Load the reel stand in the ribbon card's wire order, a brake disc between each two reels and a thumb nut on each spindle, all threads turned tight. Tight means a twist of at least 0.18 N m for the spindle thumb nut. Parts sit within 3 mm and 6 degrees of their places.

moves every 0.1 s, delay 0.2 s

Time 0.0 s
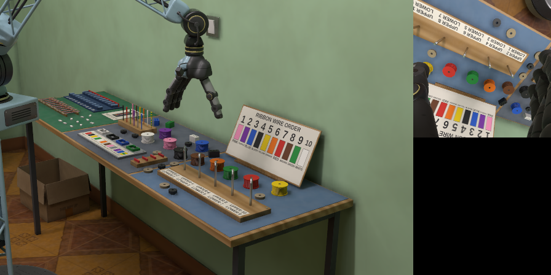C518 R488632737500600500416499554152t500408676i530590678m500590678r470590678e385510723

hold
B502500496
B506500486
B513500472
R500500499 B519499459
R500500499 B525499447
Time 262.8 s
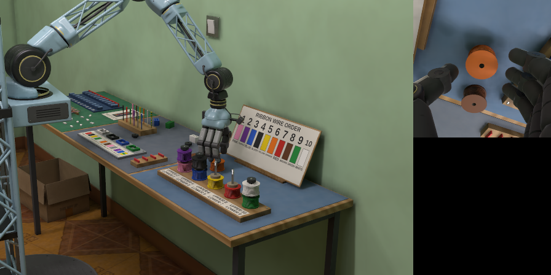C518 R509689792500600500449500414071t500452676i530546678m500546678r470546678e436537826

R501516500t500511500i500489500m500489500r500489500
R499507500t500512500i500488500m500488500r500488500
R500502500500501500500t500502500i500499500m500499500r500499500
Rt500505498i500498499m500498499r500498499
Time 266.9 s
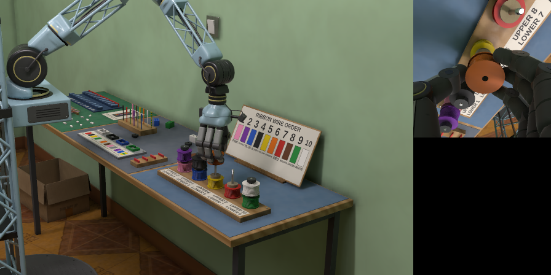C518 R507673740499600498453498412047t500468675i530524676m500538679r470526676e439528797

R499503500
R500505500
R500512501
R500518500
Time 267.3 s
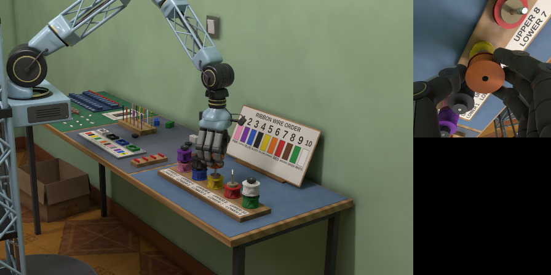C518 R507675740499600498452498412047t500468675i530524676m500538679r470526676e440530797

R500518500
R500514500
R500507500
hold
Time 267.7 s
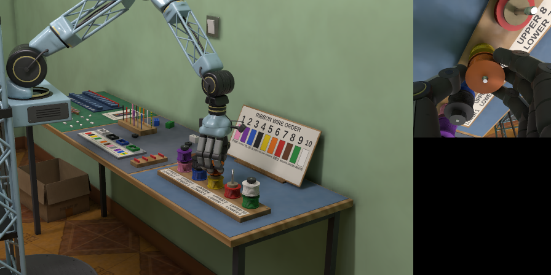C518 R507682740499600498453497412047t500468675i530524676m500538679r470526676e443533796

hold
Rt500508498m500486498r500498500
R499501500500501500500t500503499m500495499r500499500
Rt500499500m500501500r500501500
R500501500i500501500
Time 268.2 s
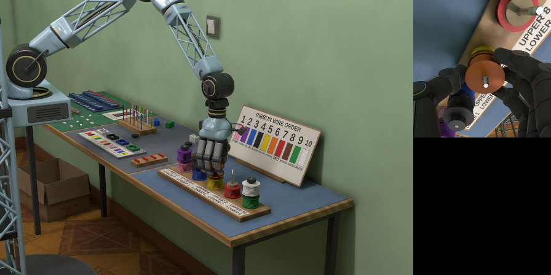C518 R507683740499600498452498412047t500467675i530524676m500538679r470526676e444534796

Rt500499500i500502500m500501500r500501500
Rt500499500r500502500
Rt500497500i500504500m500503500r500503500
R499497500t500492500i500510501m500507500r500510501
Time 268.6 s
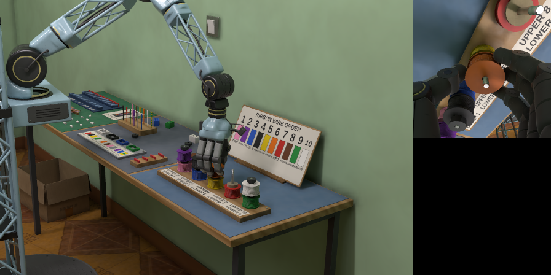C518 R507684740499600498452497412050t500466675i530524676m500540679r470527676e444534796

R499485502t500489500i500515501m500509499r500514501
R498470506500498500500t500488500i500517501m500510499r500515501
R495458520500490500500i500512501m500505500r500511501
R491456537500481500500i500507501
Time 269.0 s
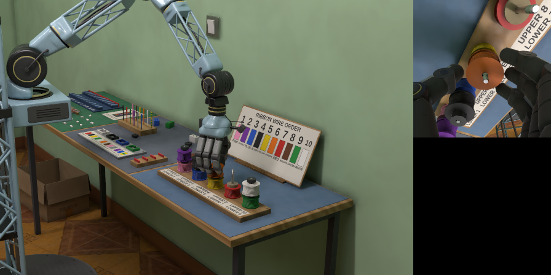C518 R507680740499600498452497412065t500458675i530536677m500547678r470537677e443533796

R488470553500474500500m500499500
R485490563501468500500i500502500m500497500
R485509566501464501500i500501500m500497500
R485517566501462501500m500497500
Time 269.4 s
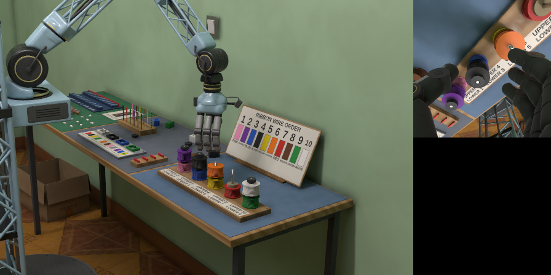C518 R503666754501600498474498403075t500452675i530545678m500550678r470545678e430519802

R484523565500462501500m500497500
R485526563501464501500m500498500
R485529561501467500500
R487532556501472500500
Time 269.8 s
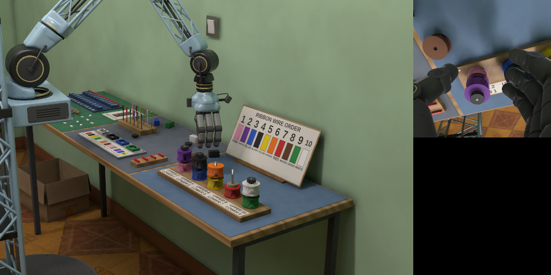C518 R496673784500600498534498406072t500452675i530546678m500547678r470545678e424515808

R490532542501481500500
R494529526501491500500
R498518511501497500500
hold
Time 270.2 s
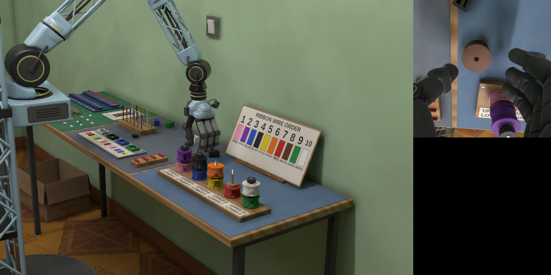C518 R491686805500600499565499424071t500452675i530546678m500546678r470545678e426519814

hold
hold
hold
hold
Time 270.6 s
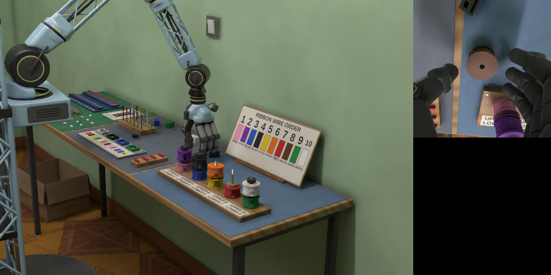C518 R491689807500600500566500425071t500452675i530546678m500546678r470545678e428522815

R499513500t500503501i500497500m500496500r500496500
R499525500t500507501i500493500m500493500r500493500
R500526500t500510500i500490500m500490500r500490500
R500516499t500512500i500488500m500489500r500489500
R499507499t500508500i500494500m500494500r500494500
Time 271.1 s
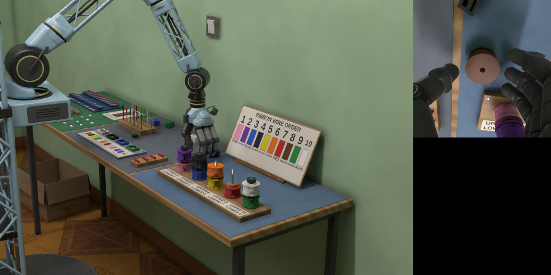C518 R490694807500600500566500425066t500454676i530543678m500543678r470543678e431525815

R500502500500501500500t500505499r500497499
Rt500509498i500496499m500495499r500496499
Rt500514496i500493498m500491498r500493498
Rt500514496
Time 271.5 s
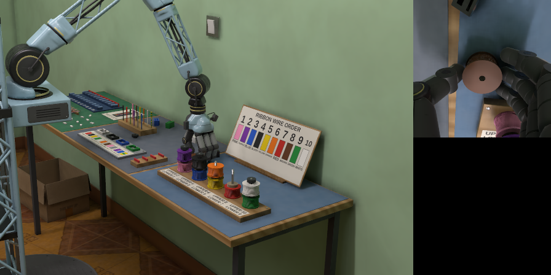C518 R490699807500600500565500424049t500463676i530534678m500536678r470534678e434528815

Rt500514497i500494499m500487498r500493499
Ri500496500m500485497
R500498500m500484497
R500487498t500512497i500497500m500481496r500496500
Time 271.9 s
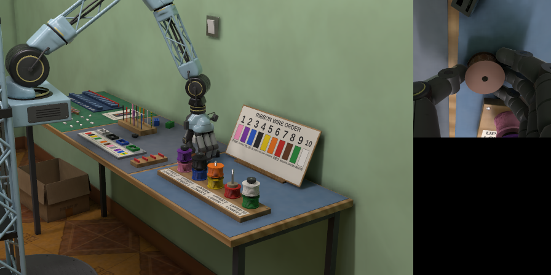C518 R490699807500600500565500424047t500467675i530528676m500537678r470528676e434528815

R502473493500498500500e485483499
R506459480500495500500
R511453466500492500500t500511497i500500501m500486497r500499499
R517456451500486500500t500510498i500501500
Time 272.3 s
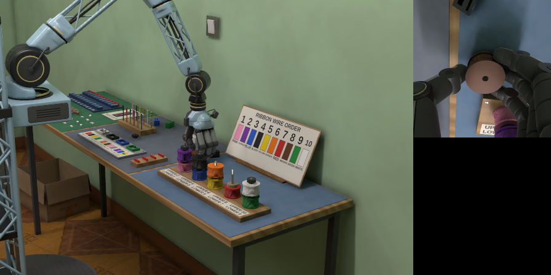C518 R491693806500600500566500425046t500468675i530524676m500538679r470524677e431525815

R519464444500481500500t500508498m500487498r500500499
R520472440500477501500i500501500
R521477439499475500500t500508498m500485497r500500501
R521481437499473500500m500484496
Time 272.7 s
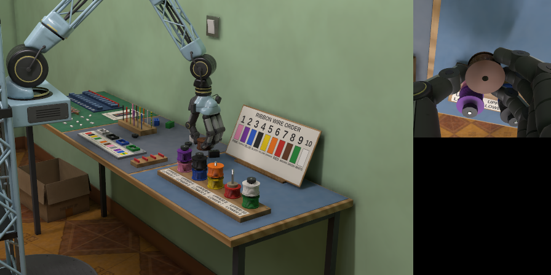C518 R497676788501600500579500439046t500468675i530524677m500538679r470524676e426515801

R521483437500472500500r500499500
R522483436500472500500m500485497
R521484436500472500500t500507499i500501500m500488498r500500499
R521485437499474500500
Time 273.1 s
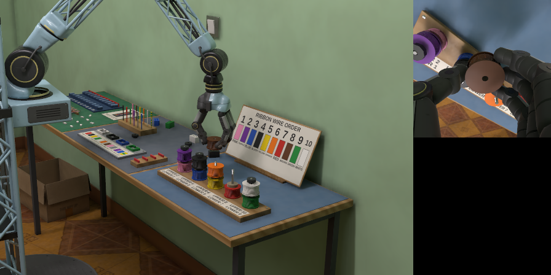C518 R505668765500600500595500468046t500468675i530525677m500537679r470525677e428514782

R521487436499476500500m500485497
R522490436500479500500
R520495439500483500500
R516505452500489499500t500508498m500486497r500500501
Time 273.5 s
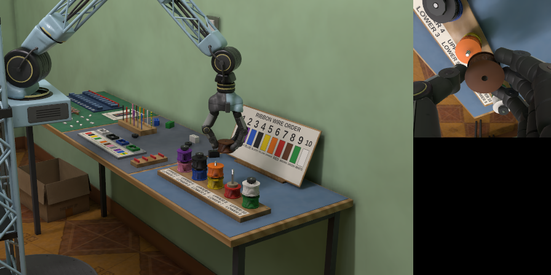C518 R515661735500600500599500512047t500467676i530526677m500537679r470525676e431517764

R510513469m500487497
R505511486
R502504496m500488498
R500499500t500507498m500489498
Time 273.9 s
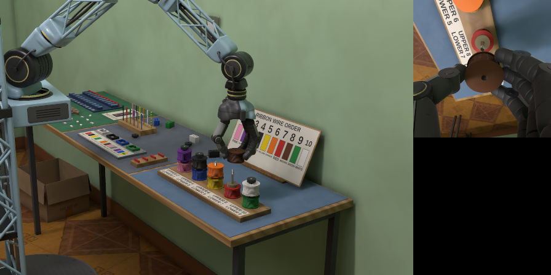C518 R522663714500600501596500529047t500467676i530526677m500537679r470525677e435525750

Ri500501500r500501500
R499501502t500506498
R493508513500500498500t500506499
R488513523500500496500m500487497
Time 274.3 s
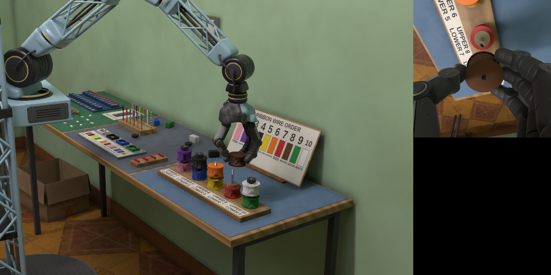C518 R522664713500600500596500529047t500467676i530526677m500537679r470525677e436526750

R491514519t500508498i500499500m500486497r500499500
R497510508t500509498
R500509500
R500507499
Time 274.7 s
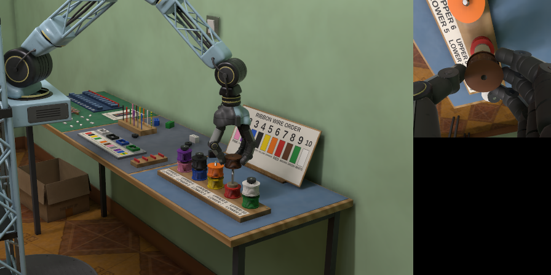C518 R519668720504600500596496529047t500466676i530527677m500536679r470526677e434524752

R499503500t500508498m500489498
R500501500
Rt500507498i500501500r500501500
hold
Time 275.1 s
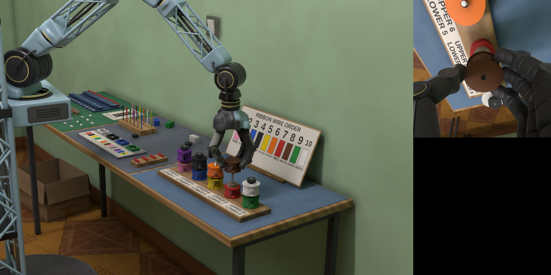C518 R519671720504600500596496529047t500466676i530526677m500536679r470525677e435525752

R500500501
R500504500m500487497
R500508500
R500508500t500509498i500499500m500486497r500499500
R499505501
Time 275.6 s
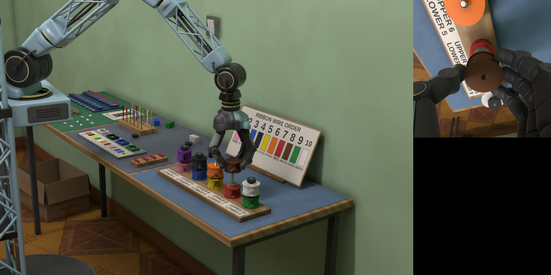C518 R519672720504600500596496529047t500466676i530527677m500537679r470526677e436526752

R499503500
R500505500
R500513500t500508498m500488498
R500520500
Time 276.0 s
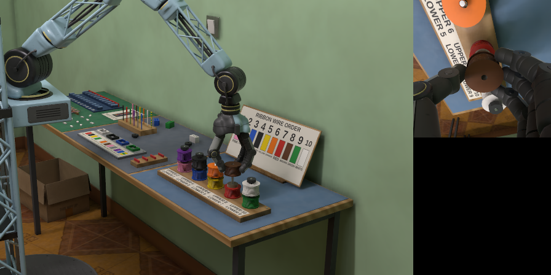C518 R519675720504600500596496529046t500467676i530526677m500536679r470525677e437527751

R500518500m500489498
R500513500t500507498i500501500m500488497r500501500
R500507501
Rm500487497
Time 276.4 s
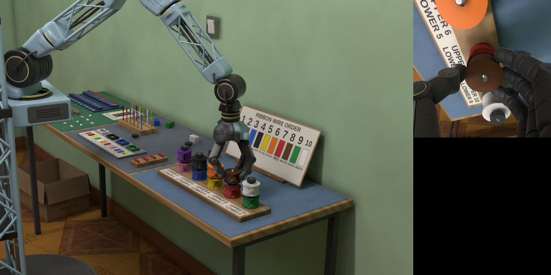C518 R519681720503600500596497529047t500467676i530526677m500537679r470525677e439531750

hold
Rt500510498i500499500m500486497r500499500
Rt500508499m500489498
Rt500502500m500496500
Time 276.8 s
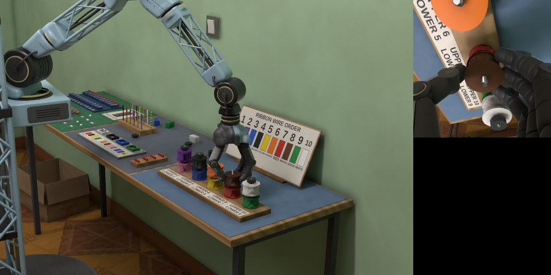C518 R519683720504600500596496529047t500466676i530526677m500537679r470525677e440532750

Rt500499500i500501500m500501500r500501500
Ri500502500r500502500
Rt500499500m500501500
Rt500499500i500502500r500502500
Rt500496500i500504500m500503500r500504500
Rt500492499i500510500m500506499r500510500
R500498500t500490500i500513501m500509499r500514501
R498487502t500493500i500511501m500505499r500512501
R495474507m500501500
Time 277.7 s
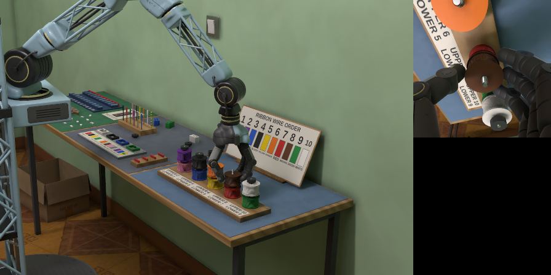C518 R519683720504600500596496529053t500463676i530529677m500540679r470528677e440532750

R488464521m500498500
R479465536m500497500
R472474548500501500500i500501500r500501500
R469485554500503500500
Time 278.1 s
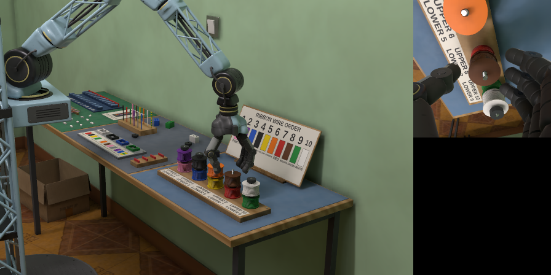C518 R517674723504600500596496529066t500456676i530541678m500545678r470541678e435525753

R468494556501506501500
R468500556501509501500
R467504556500511501500e486485538
R467505557500511501500e487488540
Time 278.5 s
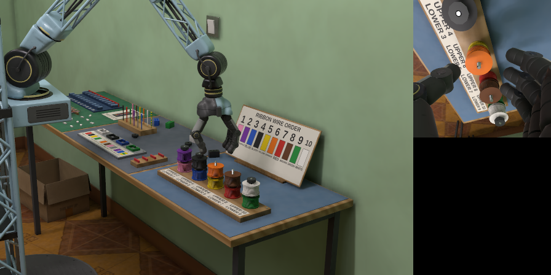C518 R504666745505600500597495524064t500455676i530542678m500543678r470542678e425512766

R467506557501512501500
R467506556501513501500
R467506556500514501500
R468506557500514501500
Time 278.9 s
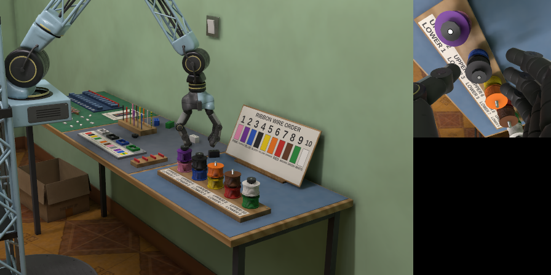C518 R490668769504600500600496508064t500455676i530542678m500543678r470542678e419506782

R467506556501515501500
R467506555501515502500
R467505556501516502500
R468506557500516501500
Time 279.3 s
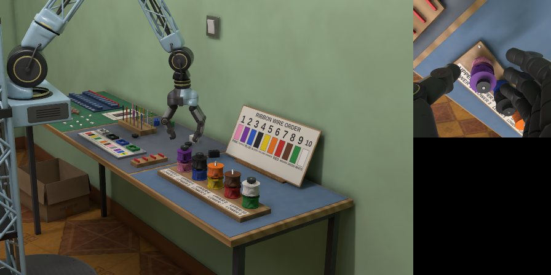C518 R477671792503600499599496486064t500455676i530542678m500543678r470542678e412503797

R469506555500515500500
R468506555501514501500
R468505555501514501500
R467506555501514501500
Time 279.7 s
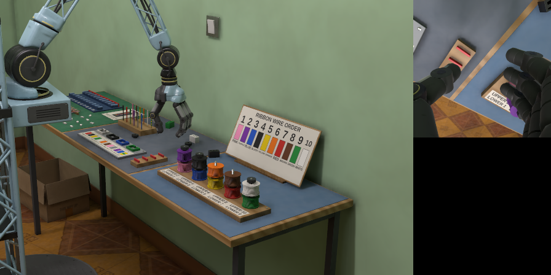C518 R463673815502600498593497464064t500455676i530542678m500543678r470542678e405503814

R467506556501514501500
R468506556501514501500
R468506556501513500500
R467507556501511500500
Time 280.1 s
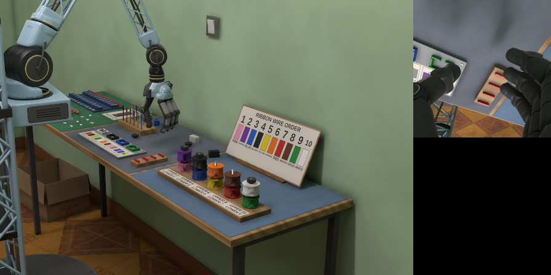C518 R449676839501600499584499445064t500455676i530542678m500543678r470542678e395504829

R467507556501510501500
R468509555501509501500
R468513553500506500500
R470517551500504500500
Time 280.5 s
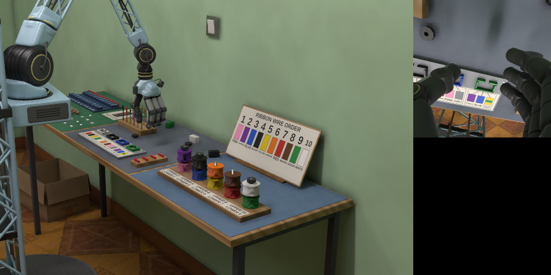C518 R435678862500600499573499431064t500455676i530542678m500543678r470542678e384507843

R477521539
R486522525
R494515511
hold
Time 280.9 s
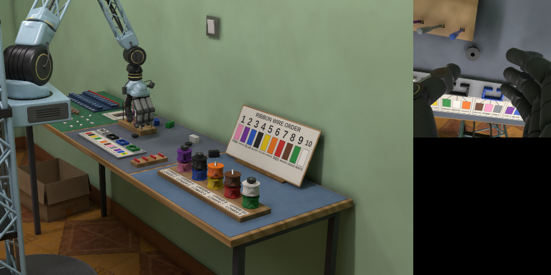C518 R423685883500600498568499426064t500455676i530542678m500543678r470542678e374514857

hold
R501499499501500500500
R500500500
R500501500t500502500i500499500m500499500r500498500
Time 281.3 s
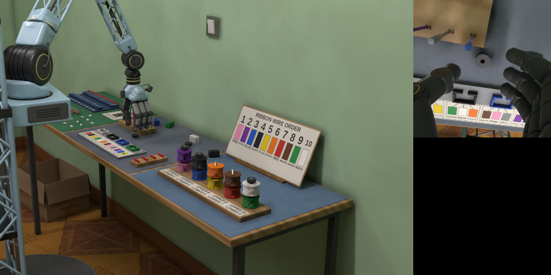C518 R421689886500600499568499427064t500455676i530542678m500543678r470542678e375517860

R501509500t500505500i500495500m500495500r500495500
R502518500t500509500i500492500m500492500r500492500
R501522500t500511500i500489500m500489500r500489500
R500520500t500512500i500488500m500488500r500488500
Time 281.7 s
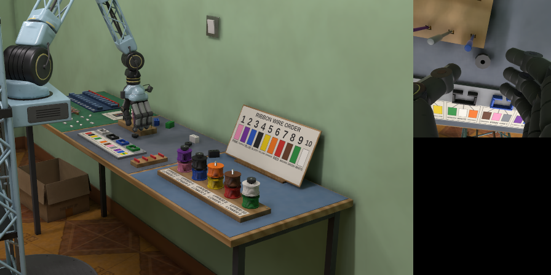C518 R421691886500600500568500427062t500457676i530541678m500542678r470541678e376518860

R500515500t500512500i500488500m500488500r500488500
R501510500t500513500i500488500m500488500r500488500
R500505500t500502500i500499500m500499500r500499500
Rt500506498i500498499m500497499r500497499
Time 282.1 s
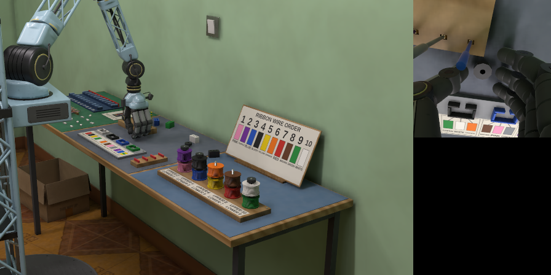C518 R422699886500600499568499427037t500469676i530528678m500529678r470528678e381523864

Rt500509497i500496499m500495499r500496499
Rt500511497i500494499m500493499r500493499
Ri500495499r500495499
Rm500493498r500497499
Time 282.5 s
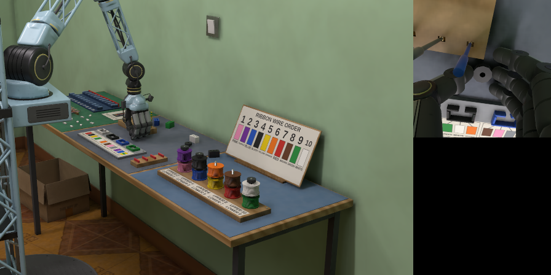C518 R422700886500600500568500427026t500475676i530524678m500525678r470523678e382524864

Ri500498500m500491498r500498499
Ri500498500
hold
hold
hold
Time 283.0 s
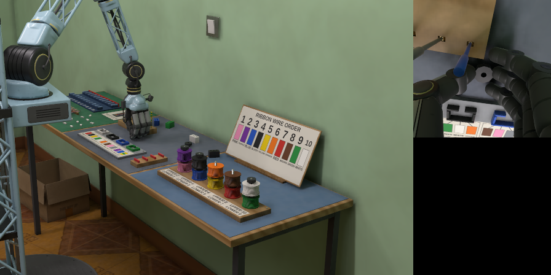C518 R422700886500600500568499427023t500478675i530517677m500525678r470516676e382524864

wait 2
R501500498500499500500
R505494491500491500500
R511486481500481500500
R520480467500474500500
R526480456500471500500m500489497r500499500
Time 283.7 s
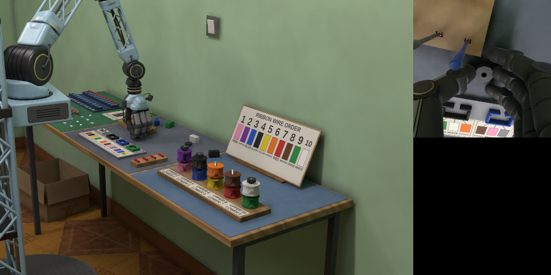C518 R423699884501600499574499433023t500479675i530517677m500525679r470516676e383523863

R529483452500470501500
R528485452500469501500
R527486454500469500500
R525487456500468500500
